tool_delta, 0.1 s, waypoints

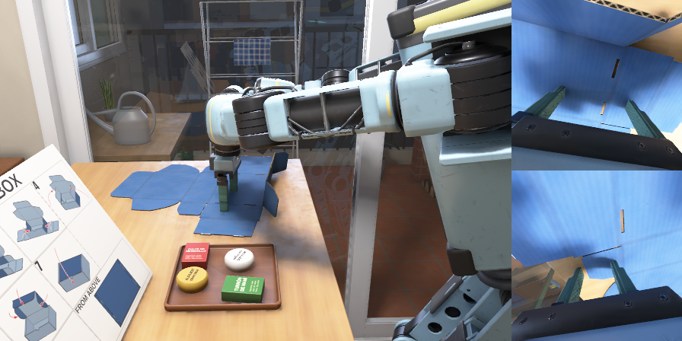R -125 480 1284, -25 97 -3, -15 -7 -99, 50. L -76 481 1036, -1 100 0, -15 0 -99, 110. Base. Camera 496, -1 37 93, 100 1 0

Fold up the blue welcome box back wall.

R498507502499500500499 L502500516500501502501 B500500500
